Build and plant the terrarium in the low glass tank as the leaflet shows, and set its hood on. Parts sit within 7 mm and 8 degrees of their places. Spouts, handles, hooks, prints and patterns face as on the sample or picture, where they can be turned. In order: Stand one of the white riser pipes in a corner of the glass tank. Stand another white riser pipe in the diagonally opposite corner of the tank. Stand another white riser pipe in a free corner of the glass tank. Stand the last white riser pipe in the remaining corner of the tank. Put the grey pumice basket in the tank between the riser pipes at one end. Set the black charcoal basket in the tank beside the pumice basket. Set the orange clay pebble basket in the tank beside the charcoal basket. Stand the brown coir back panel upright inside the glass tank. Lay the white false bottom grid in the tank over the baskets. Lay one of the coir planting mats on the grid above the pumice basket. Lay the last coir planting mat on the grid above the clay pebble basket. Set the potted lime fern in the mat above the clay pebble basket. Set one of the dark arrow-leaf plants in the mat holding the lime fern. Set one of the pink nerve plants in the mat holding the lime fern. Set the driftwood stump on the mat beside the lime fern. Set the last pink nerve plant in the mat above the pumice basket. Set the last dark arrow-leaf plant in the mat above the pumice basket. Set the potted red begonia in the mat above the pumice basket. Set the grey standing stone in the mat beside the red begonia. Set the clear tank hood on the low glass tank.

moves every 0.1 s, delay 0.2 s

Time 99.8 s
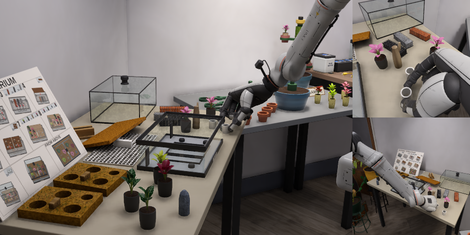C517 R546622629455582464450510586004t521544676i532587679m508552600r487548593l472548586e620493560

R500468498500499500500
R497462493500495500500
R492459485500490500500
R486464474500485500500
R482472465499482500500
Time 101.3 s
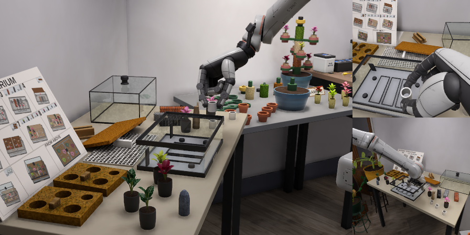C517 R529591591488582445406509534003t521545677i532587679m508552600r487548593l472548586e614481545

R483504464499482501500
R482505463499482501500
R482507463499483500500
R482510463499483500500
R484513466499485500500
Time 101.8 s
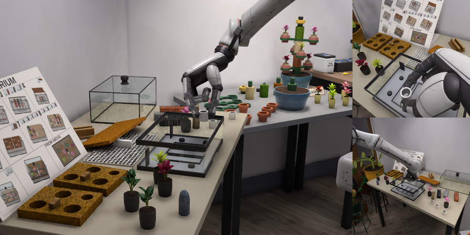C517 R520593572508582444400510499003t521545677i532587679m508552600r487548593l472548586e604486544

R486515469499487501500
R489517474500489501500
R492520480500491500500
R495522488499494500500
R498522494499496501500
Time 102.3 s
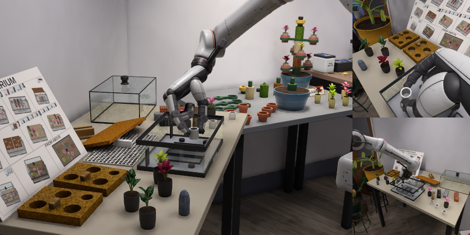C517 R512600555524582448405510472003t521545677i532587679m508552600r487548593l472548586e592494542

R500520498500498501500
R501519499
R502516500
R501512500
R501506500
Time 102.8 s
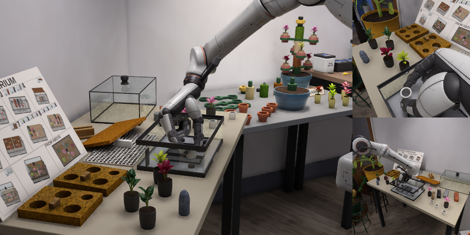C517 R510613551528581449407510464003t521545677i532587679m508552600r487548593l472548586e586502544

hold
hold
hold
hold
hold
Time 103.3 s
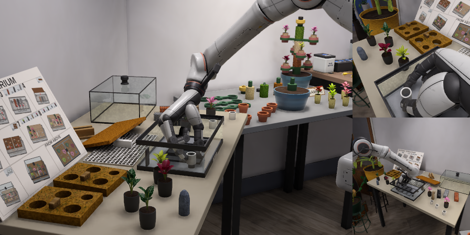C517 R510616551528582449407510465003t521545677i532587679m508552600r487548593l472548586e586504545

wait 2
R502500501
R502501501
R501502501
R501502501
R501503501
R501503500
R501503499
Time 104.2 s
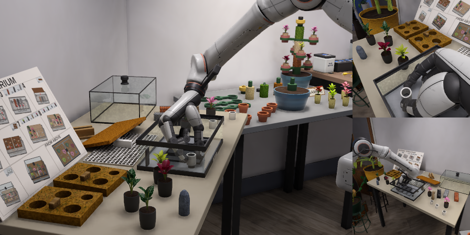C517 R510617552528582449407510465003t521545677i532587679m508552600r487548593l472548586e586504545

R502503499
R502502500
hold
hold
hold
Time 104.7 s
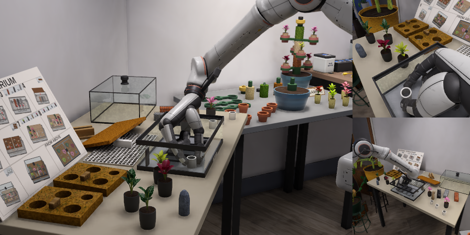C517 R510619552528582449407510465003t521545677i532587679m508552600r487548593l472548586e585505545

Rt500492500i500503500
Rt501493500
Rt501492500i499503500
Rt500498500i499504500
Rt499501500
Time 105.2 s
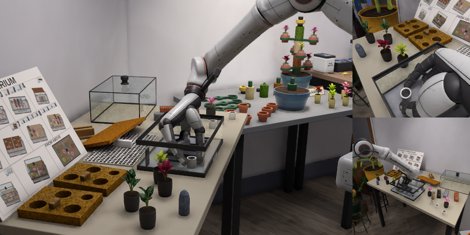C517 R510619552528582449407510465011t522538677i532589679m508552600r487548593l472548586e585505545

Rt499503500i499503500
Ri499503500
Ri500503500
hold
Ri500501499
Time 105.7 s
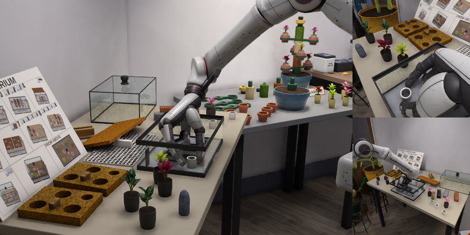C517 R510619552528582449407510465012t521539677i530594679m508552600r487548593l472548586e585505545

hold
Ri500499499
R501498500
R501490500
R501480500
R501469500
R502463501
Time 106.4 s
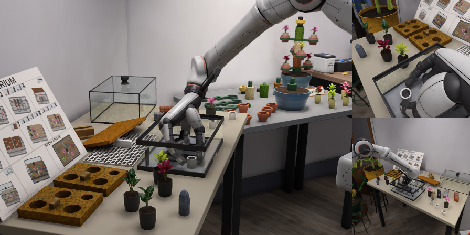C517 R510618552528582449407510465012t521539677i530595678m508552600r487548593l472548586e586505545

R504459508502500501500
R508460517504500502500
R513468530505500504500
R518479542507500505500
R520486548509500506500
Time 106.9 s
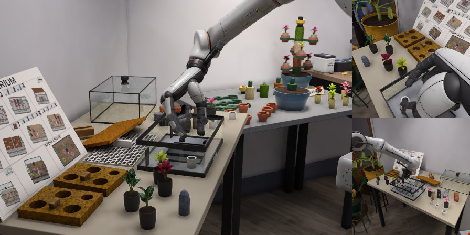C517 R512599556526584452407509466012t521539677i530595678m508552600r487548593l472548586e592494542

R520490548511500506500
R520494547512500507500
R520495546513500507500
R521497548514501507500
R520498548514501508500
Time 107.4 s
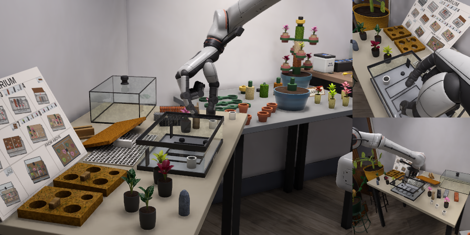C517 R521592581515594468406504467012t521539677i530595678m508552600r487548593l472548586e602489545

R520500548514501508500
R520503547514500508500
R520504547514500508500
R520506547514501508500
R519508546513501507500
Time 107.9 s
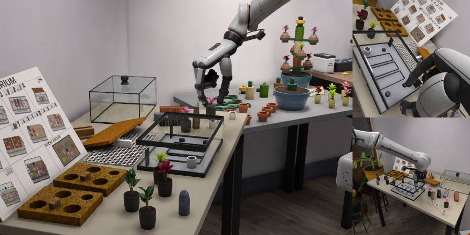C517 R531592609500600493405498469012t521539677i530595678m508552600r487548593l472548586e611486549

R519511546513501507500
R517514544512501507500
R515516541511501506500
R512520534509500504500
R509522528507500504500
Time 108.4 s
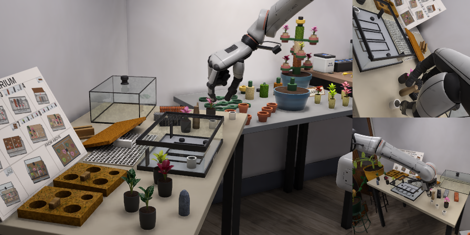C517 R541597636486598516405492469012t521539677i530595678m508552600r487548593l472548586e617490557

R505520518505501503500
R502516508504501502500
R500509502
hold
R500498499501500500500
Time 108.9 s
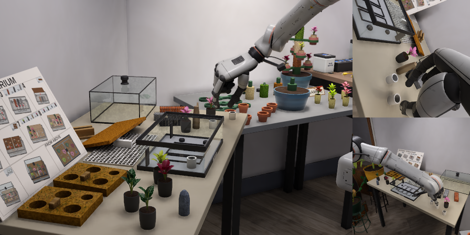C517 R545608650481594527406489469012t521539677i530595678m508552600r487548593l472548586e619498564

hold
R500501499
R499509500
R497517502
R496520504
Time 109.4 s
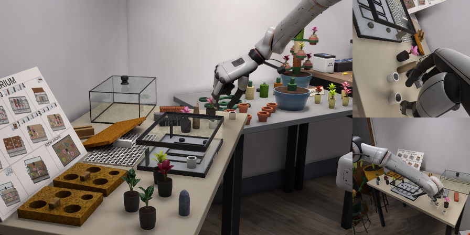C517 R545609651480594528406490469012t521539677i530595678m508552600r487548593l472548586e618498564

R497519505
R498515504
R499511503
R499506501
hold
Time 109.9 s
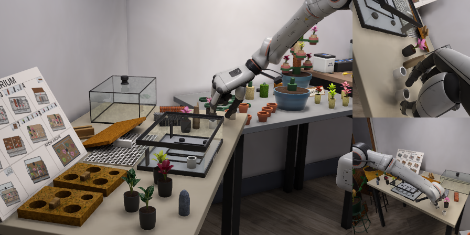C517 R543619653481594528406490469012t521539677i530595678m508552600r487548593l472548586e617506568

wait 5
R500499499
hold
hold
hold
Rt500505500i501496500
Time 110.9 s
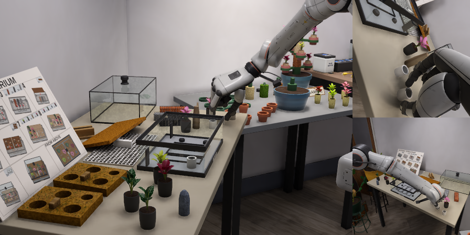C517 R543621653480594528406490469012t521539677i530595678m508552600r487548593l472548586e616507569

hold
hold
Rt500502500i500497500
Ri500497500
Ri500497500
Ri500497500
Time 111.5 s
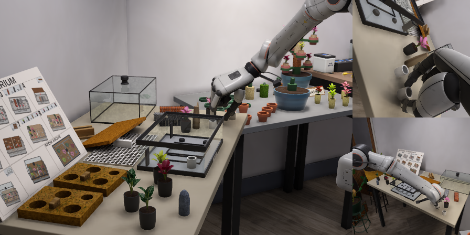C517 R543621653480594528406490469005t521544677i531590678m508552600r487548593l472548586e616507569

Rt500502499i500497500
Rt501503499i499497500
Rt501504499i499497500
Rt501505499
Ri500496500
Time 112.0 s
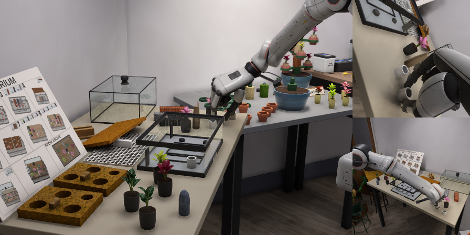C517 R543621653480594528406490469004t521544677i531588679m508552600r487548593l472548586e616507569

R500498499
R500491499
R500482498
R499473497500501500500
R496469493
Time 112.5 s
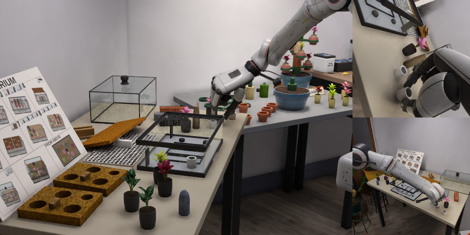C517 R543618653480594528406490469004t521545676i531588680m508552600r487548593l472548586e616506568

R490466486500502500500
R485465478500503500500
R480467470500503499500
R475471464500503499500
R473478460499503500500
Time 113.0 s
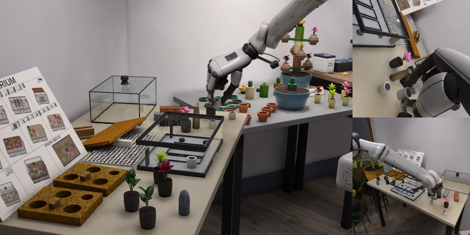C517 R537601646481594529404490472004t521545676i531588680m508552600r487548593l472548586e616494560

R472484459499503500500
R472488458500504500500
R471491458500504500500
R473495460500503500500
R474499462500502501500
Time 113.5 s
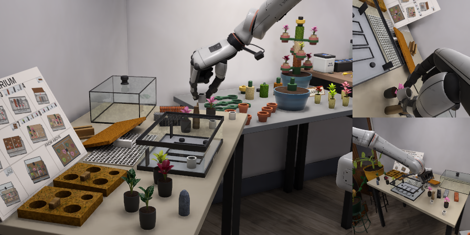C517 R522592624484594530403490480004t521545676i531588680m508552600r487548593l472548586e613481544

R476502464500502501500
R479506468499502500500
R484514475
R489521483500501501500
R495524492
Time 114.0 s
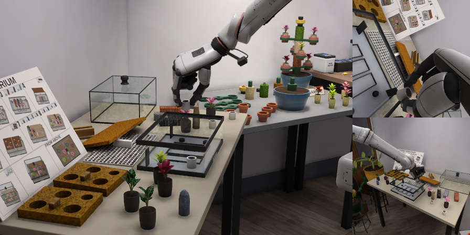C517 R508593605486594530402491484004t521545676i531588680m508552600r487548593l472548586e608477534

R500525497
R502523500
R501521500
R501518500
R501515500
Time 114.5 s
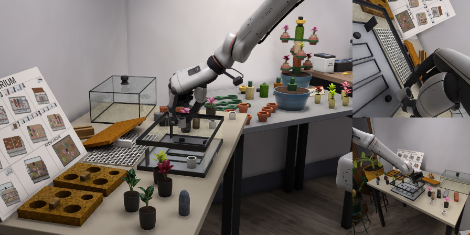C517 R506607602486594531402490485004t521545676i531588680m508552600r487548593l472548586e603481536

R501512500
R501509500
R501504500
hold
hold
